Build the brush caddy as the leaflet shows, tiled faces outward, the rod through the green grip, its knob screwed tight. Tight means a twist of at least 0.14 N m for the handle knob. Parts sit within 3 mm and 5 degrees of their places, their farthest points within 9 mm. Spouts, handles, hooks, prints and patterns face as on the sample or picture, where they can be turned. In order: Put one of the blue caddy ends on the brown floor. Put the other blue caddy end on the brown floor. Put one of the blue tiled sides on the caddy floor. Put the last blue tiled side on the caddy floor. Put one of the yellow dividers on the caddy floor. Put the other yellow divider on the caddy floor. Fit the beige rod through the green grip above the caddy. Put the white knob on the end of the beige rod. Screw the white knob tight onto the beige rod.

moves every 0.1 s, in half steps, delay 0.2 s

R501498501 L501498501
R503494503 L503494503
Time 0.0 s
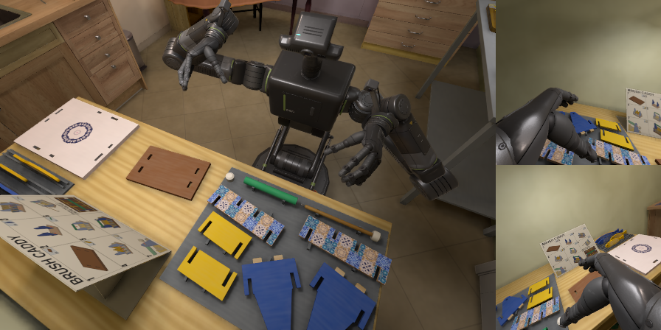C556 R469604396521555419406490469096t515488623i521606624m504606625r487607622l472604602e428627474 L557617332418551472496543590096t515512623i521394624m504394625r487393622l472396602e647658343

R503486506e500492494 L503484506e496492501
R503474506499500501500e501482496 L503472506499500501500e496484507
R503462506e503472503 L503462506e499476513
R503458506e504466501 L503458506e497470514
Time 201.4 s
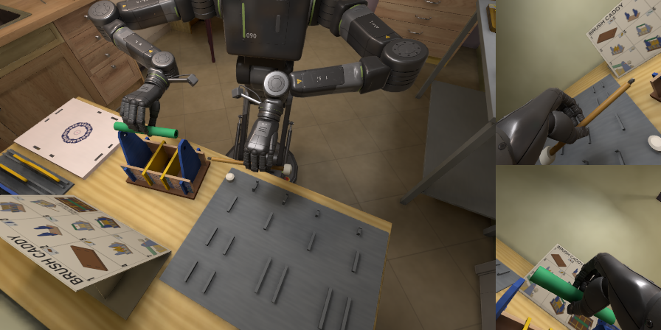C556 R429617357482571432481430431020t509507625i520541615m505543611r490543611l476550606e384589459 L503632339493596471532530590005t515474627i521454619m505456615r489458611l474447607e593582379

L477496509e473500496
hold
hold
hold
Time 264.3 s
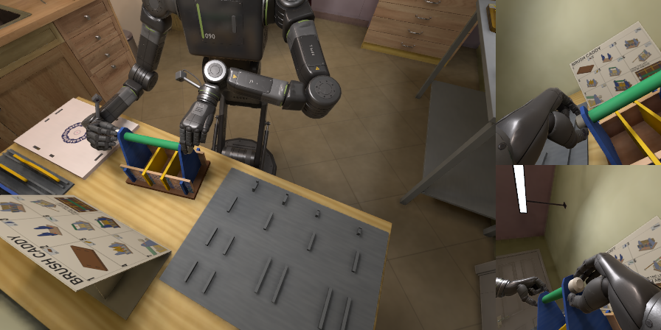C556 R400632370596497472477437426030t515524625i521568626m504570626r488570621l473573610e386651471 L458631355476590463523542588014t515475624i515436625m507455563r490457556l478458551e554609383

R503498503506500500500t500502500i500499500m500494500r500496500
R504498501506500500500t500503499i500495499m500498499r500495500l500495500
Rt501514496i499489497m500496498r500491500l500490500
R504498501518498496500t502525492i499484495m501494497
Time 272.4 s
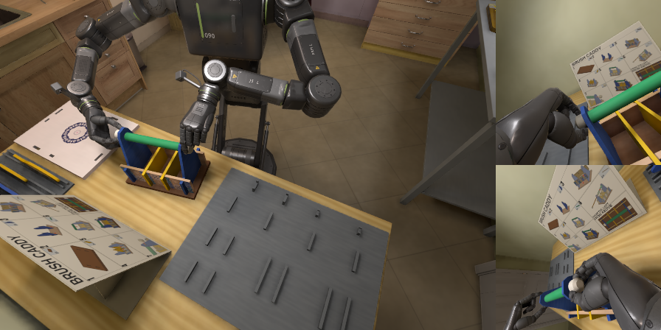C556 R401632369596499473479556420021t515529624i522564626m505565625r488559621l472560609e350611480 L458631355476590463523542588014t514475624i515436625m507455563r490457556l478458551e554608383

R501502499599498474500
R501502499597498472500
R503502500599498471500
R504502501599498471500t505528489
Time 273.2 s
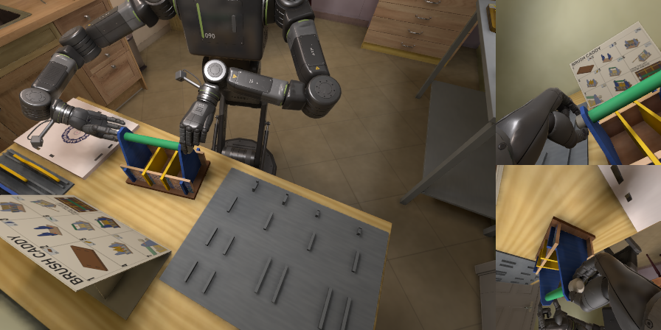C556 R400633369596500474513587547021t515529624i522564626m505565625r488559621l472560609e353604451 L458631355476590463523542588014t515475624i515436625m507455563r490457556l478458551e554608383

hold
hold
hold
R504502501497500497500t503515496i499491498m500496499
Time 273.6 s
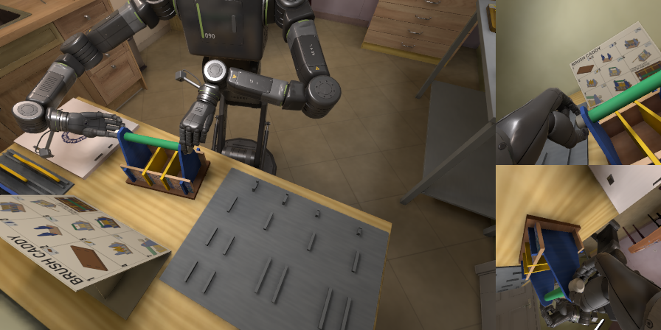C556 R400633369597501474517571568021t514529624i522564626m505565625r488559621l472560609e358605442 L458631355476590463523542588014t515475624i515436625m507455563r490457556l478458551e553608383

R504502501496500499500t499500500i500499500m500499500
R504500501496500499500t500499500i500501500m500501500r500501500l500501500
R504500501489500500500t500499500i500502500m500502500r500502500l500502500e493496510
R504498501456502510500i500503500m500503500r500503500l500503500
R504496501422502522500t501499500i500503500m500503500r500504500l500504500
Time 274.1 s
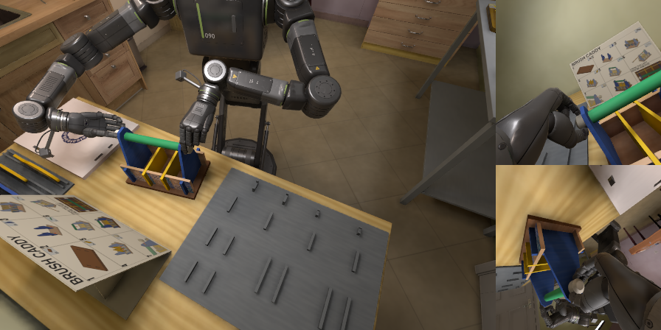C556 R400633369597501475517572567024t514526625i522564626m504565625r488559621l472561609e358606442 L458631355476590463523542588015t515475624i515436625m507455563r490457556l478458551e554608383

R503494503405500528500t501493499i500509499m500508500r500511500l500511500
R503494503400500528500t500493499m500506500r500511500l500511500
R504494501401500526500i500505499m500503500r500509500l500509500
R504496501401502526500t500499500
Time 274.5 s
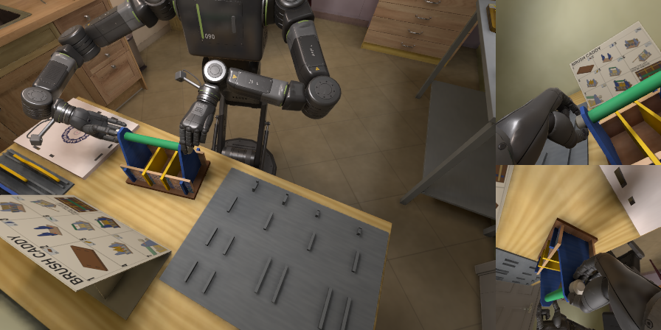C556 R400633369596501474506596526032t515523625i522569626m504570625r488565621l472567609e351604455 L458631355476590463523542588015t515475624i515436625m507455563r490457556l478458551e554609383

R504496501400502528500t500501500i499499500e488490575
R503496503400502528500t500502500
R503494503405502525500
R504496501412502523500
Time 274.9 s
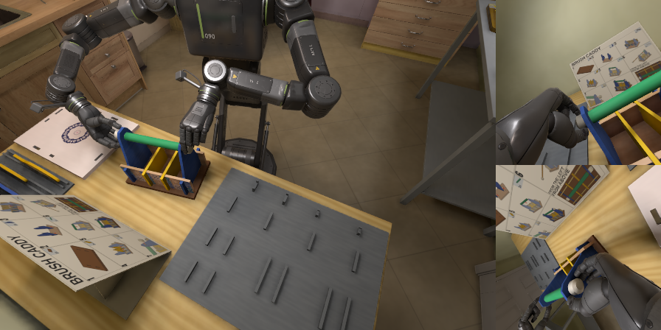C556 R401633369596500473488588455040t515519624i521574625m504573625r488574621l472575609e348602472 L458631355476590463523542588015t515475624i515436625m507455563r490457556l478458551e554609383

R504498501411502525500
R504498501408502525500
R500500503404502526500m500501501
R500500503403502528500
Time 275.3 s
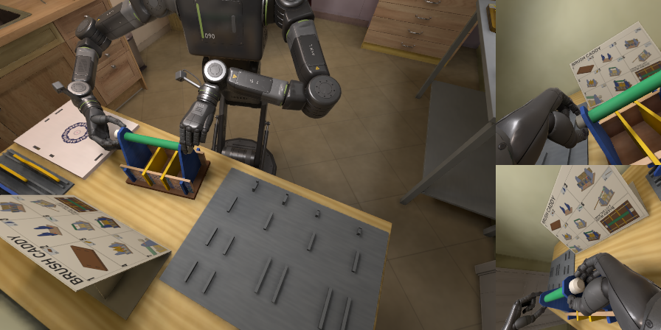C556 R401632369596499473476537410038t515520624i521573625m504573625r488574621l472575609e352614481 L458631355476590463523542588015t515475624i515436625m507455563r490457556l478458551e554609383

R501502504403502528500e626620458
R504502501401502526500
R504500501424502520500
R506498500463500509500
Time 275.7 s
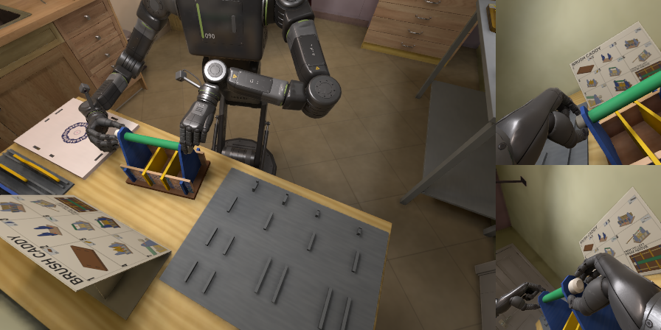C556 R400632370596499473474466410038t515520624i521573625m504574626r488574621l472575609e376644480 L458631355476590463523542588015t515475624i515436625m507455563r490457556l478458551e554609383

hold
hold
hold
hold
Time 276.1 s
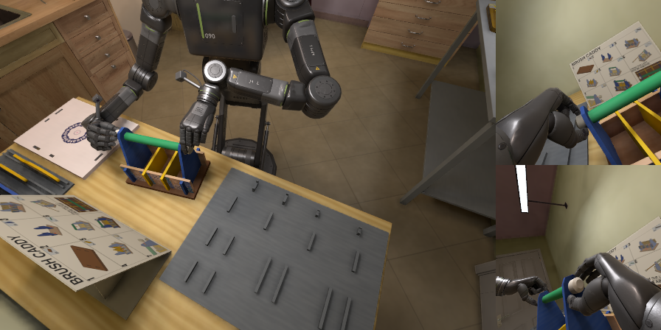C556 R401632370596498472477435427038t515520624i521573625m504574626r488574621l472575609e386651471 L458631355476590463523542588015t515475624i515436625m507455563r490457556l478458551e554608383

hold
Rt500500501
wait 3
Rt500502500m500499500l500499500
R506498500501500501500t500506500i500496501m500495500r500495500l500494500
R506498500503500500500t500507500m500495500
